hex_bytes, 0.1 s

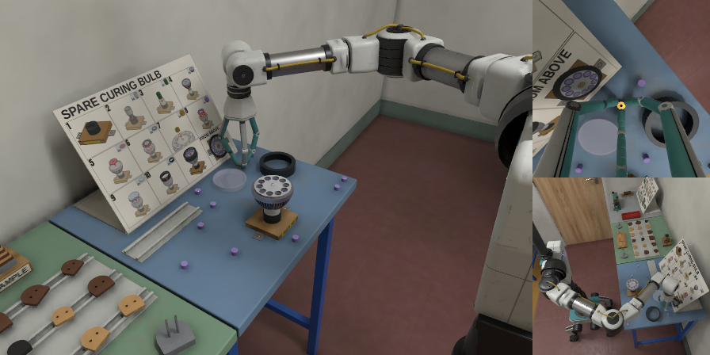R -66 632 978, 0 100 0, 96 0 -29, 13, tips 0 -13 199, 11 6 200, -11 7 200. Base. Camera 644, 0 57 82, 100 0 0

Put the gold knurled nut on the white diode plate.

800800800800800800FFF8008227F68008008007F780C7F6800800800
